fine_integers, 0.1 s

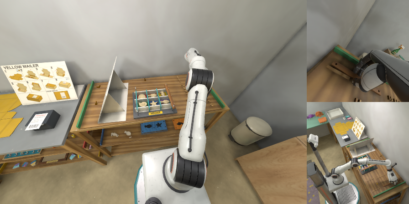R 729 -397 36, 0 -1 -100, -7 -100 1, 15, tips 21 48 176, 34 85 178, 9 85 177, -14 59 82, -30 58 74. Base. Camera 19 142 652, 63 -10 -77, -16 -99 0
72888,-39748,3573,31334,-1043,-22,1543,2101,4816,17640,3401,8463,17795,867,8516,17721,-1415,5853,8151,-3046,5835,7371,0,0,0

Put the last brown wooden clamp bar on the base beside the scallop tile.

72890,-39790,6351,31322,-1029,-20,100,2514,8298,16191,3066,6620,17119,778,6958,16973,-1415,6053,7951,-3046,5935,7171,-4,-10,0
